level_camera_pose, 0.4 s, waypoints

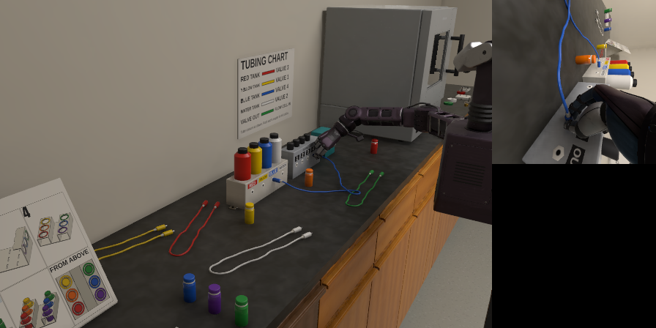R 281 598 1711, -49 77 41, -55 9 -83, 6, tips 13 30 104, 20 49 105, 8 49 105, -8 33 49, -18 33 44. Base. Camera 653, 0 35 94, 100 -1 0
R570649678451577541445509417006t500500500i500500500m500500500r500500500l500500500 B500500500

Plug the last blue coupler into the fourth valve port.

R569650679450576541445508417000t503528486i497486494m496485492r500501499l500501499
